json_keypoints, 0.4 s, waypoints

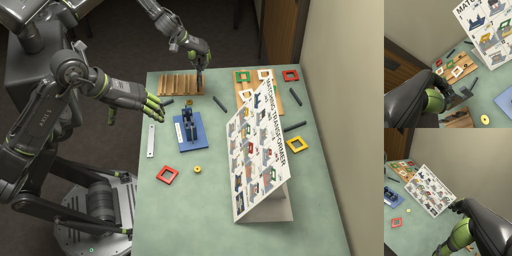R 287 -401 499, 0 0 -100, 100 0 0, 96, tips 15 -12 123, 21 106 124, 4 106 125, -13 107 122, -28 104 102. L 549 80 182, 1 0 -100, -99 16 -1, 2, tips 15 -39 125, 24 -57 125, 7 -57 125, -10 -42 56, -22 -42 51. Base. Camera 321 -1084 1234, 10 63 -77, 97 -22 -6
{"right": {"points": [287.7, -401.3, 618.9, 229.4, -401.1, 499.1, 345.4, -401.0, 498.8], "thumb": [15.0, -12.0, 123.1], "index": [21.1, 105.6, 124.2], "middle": [4.0, 106.3, 125.3], "ring": [-12.5, 106.7, 121.6], "little": [-28.1, 104.3, 102.2]}, "left": {"points": [548.5, 80.3, 301.6, 538.0, 81.8, 181.6, 560.2, 78.2, 181.7], "thumb": [15.1, -39.5, 124.6], "index": [24.0, -56.9, 125.5], "middle": [6.8, -57.0, 125.4], "ring": [-10.0, -42.3, 56.2], "little": [-21.8, -41.7, 51.3]}, "base": [0.0, 0.0, 0.000]}

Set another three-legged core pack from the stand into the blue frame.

{"right": {"points": [287.2, -401.3, 619.1, 229.1, -400.9, 499.2, 345.1, -400.9, 499.0]}, "left": {"points": [495.2, -75.1, 301.2, 488.8, -75.7, 181.0, 508.8, -77.0, 181.6], "thumb": [17.6, -62.1, 114.9], "index": [21.6, -47.0, 120.9], "middle": [5.6, -45.1, 119.5], "ring": [-10.5, -41.7, 56.7], "little": [-21.4, -41.7, 51.2]}}
